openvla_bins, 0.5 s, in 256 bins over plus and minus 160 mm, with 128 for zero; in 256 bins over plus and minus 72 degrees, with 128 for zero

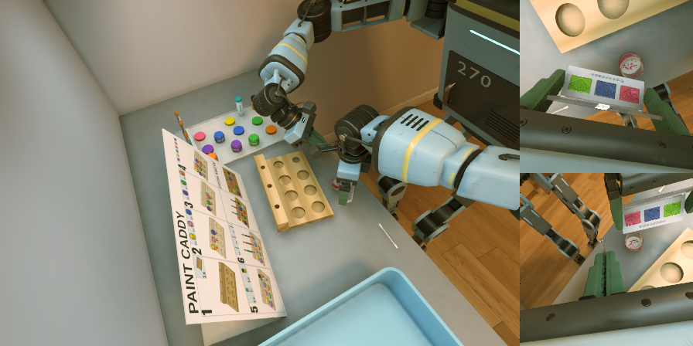R 185 -74 761, 77 56 31, -34 77 -54, 3. L 232 28 718, 14 60 79, 32 -78 53, 105. Base. Camera 683, -8 -59 -80

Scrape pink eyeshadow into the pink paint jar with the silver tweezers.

128 128 128 128 128 128 0 132 127 125 132 117 135 221 128 128 128
